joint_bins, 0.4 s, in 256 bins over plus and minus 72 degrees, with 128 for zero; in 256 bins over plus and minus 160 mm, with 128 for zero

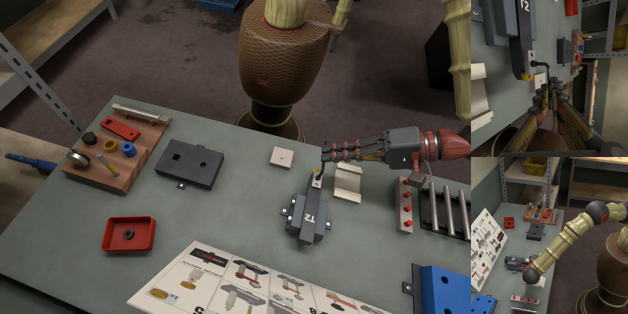R joints -50 53 10 69 -45 93 -126, 569 332 117, 21 -84 -49, 10 -48 87, 5. Torso joints 228. Base. Camera 952 272 630, -45 -25 -86, -46 89 -1

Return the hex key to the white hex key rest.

129 126 127 127 130 130 131 0 128 128 128 128
